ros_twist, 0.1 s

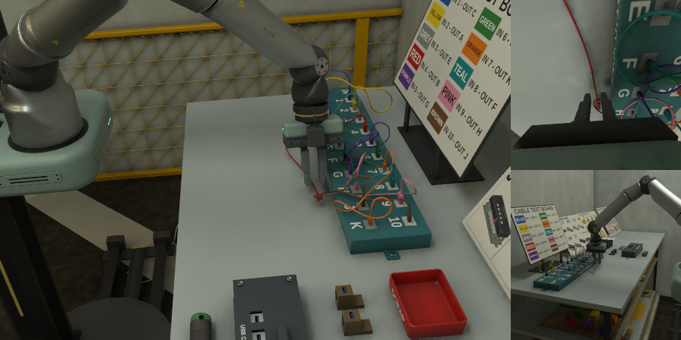R 583 -155 36, 1 -27 -96, 100 3 0, 18. Camera 432 -1041 656, 3 83 -55, 100 -7 -5

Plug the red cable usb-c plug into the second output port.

twist: {linear: {x: 0.004, y: -0.013, z: -0.049}, angular: {x: -0.15, y: -0.01, z: 0.01}}
gripper: {position: 0.018}
